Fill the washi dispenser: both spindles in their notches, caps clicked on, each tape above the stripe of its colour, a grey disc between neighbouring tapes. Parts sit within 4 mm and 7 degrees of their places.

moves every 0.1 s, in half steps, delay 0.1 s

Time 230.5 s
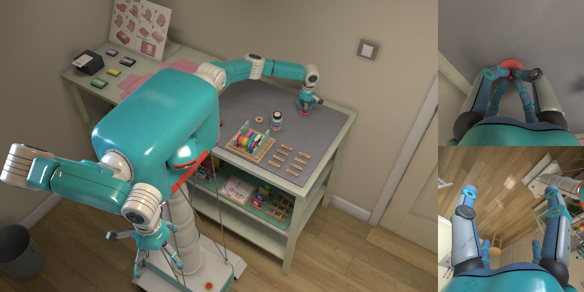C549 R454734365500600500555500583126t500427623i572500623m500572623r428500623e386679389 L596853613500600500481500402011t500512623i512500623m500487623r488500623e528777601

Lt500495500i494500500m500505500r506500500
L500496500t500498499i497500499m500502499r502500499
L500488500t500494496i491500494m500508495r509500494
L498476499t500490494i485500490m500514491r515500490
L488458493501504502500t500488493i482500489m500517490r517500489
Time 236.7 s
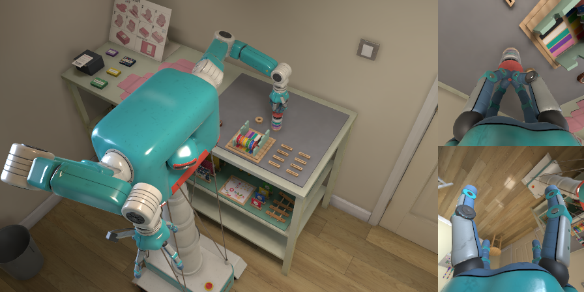C549 R454734365500600500555500583126t500427623i572500623m500572623r428500623e386679389 L557828585500600499443500418003t500506622i508500623m500489623r492500622e496761621

Lt500503499i503500499m500497499r497500499
Lt500503500i503500500m500497500r497500500
hold
Lm500500501
Lt500503501i502500501r498500501
L501496502t500504501i502500501m500500501r498500501
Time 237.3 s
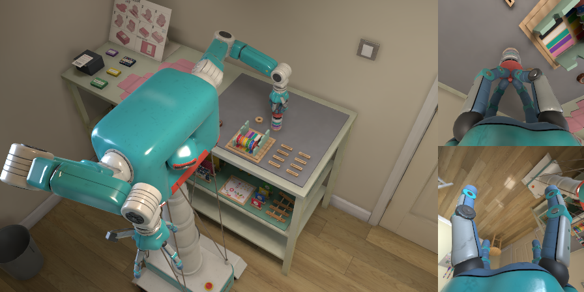C549 R454734365500600500555500583126t500427623i572500623m500572623r428500623e386679389 L557828585500600499443499418011t500510622i512500622m500486623r488500622e496761621

L500494500i502500501r498500501
L498494501i502500500
Lt500501500r499500500
Li501500500r499500500
L500498500t500501500
Lt500505500i504500500m500496500r495500500
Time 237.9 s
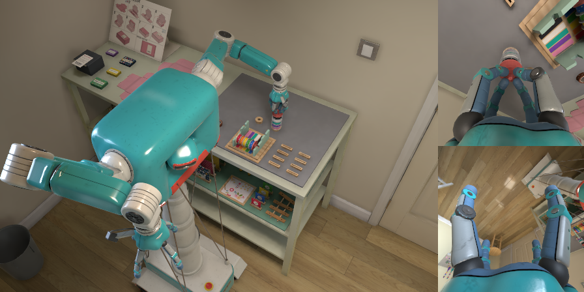C549 R454734365500600500555500583126t500427623i572500623m500572623r428500623e386679389 L557828585500600499443499418015t500514623i514500623m500486623r486500623e496760621

L500490500t500513500i513500500m500487500r487500500
L500484500499500498500t500520500i521500500m500479500r479500500
L501480502494496493500t500518500i519500500m500481500r481500500
L501482504487494489500t500501500i503500500m500497500r497500500
L502490508480490487500t500503500i504500500m500496500r496500500
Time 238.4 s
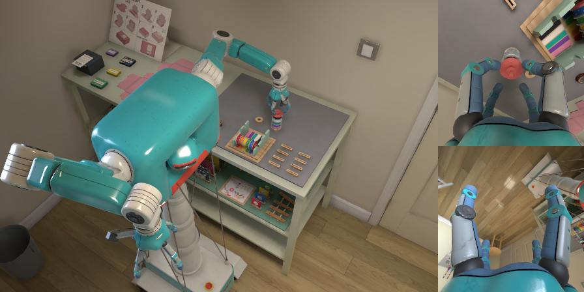C549 R454734365500600500555500583126t500427623i572500623m500572623r428500623e386679389 L558825585503600496444499417053t500534623i533500623m500467623r467500623e494760621

L503498510473486485500t500510500i511500500m500489500r489500500
L501504510470484483500t500521500i521500500m500479500r479500500
L499508511470482483500t500518500i519500500m500481500r481500500
L496508509470482483500
L496508509469482484500
